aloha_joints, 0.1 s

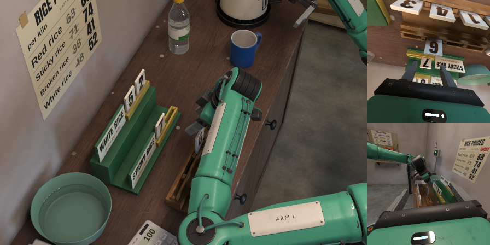R joints 9 34 22 129 -68 76 -49, 443 -255 309, 32 95 -7, 92 -29 28, 110. L joints 76 27 -81 117 49 -94 81, 570 40 145, 52 -4 -86, 6 100 0, 60. Torso joints 600. Camera 306 908 1316, 20 -58 -79, -95 -33 0
[1.333, 0.472, -1.410, 2.034, 0.858, -1.634, 1.413, 0.54, 0.161, 0.586, 0.390, 2.259, -1.195, 1.335, -0.859, 1.00, 0.600]

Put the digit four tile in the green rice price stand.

[1.321, 0.485, -1.404, 2.177, 0.866, -1.725, 1.509, 0.54, 0.163, 0.587, 0.390, 2.259, -1.195, 1.334, -0.858, 1.00, 0.600]
